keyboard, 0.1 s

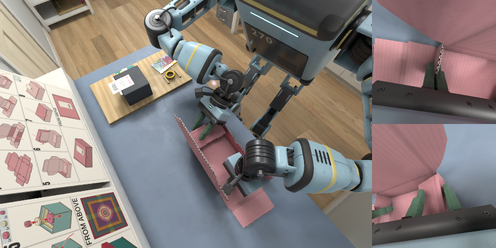R 7 625 297, -52 69 -50, -47 25 85, 41. L 105 670 124, -22 97 -12, -47 0 88, 2. Camera 687, -5 88 47, 100 6 0

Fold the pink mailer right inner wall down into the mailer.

R> f3 w1 i3 j2 x7 L> x2
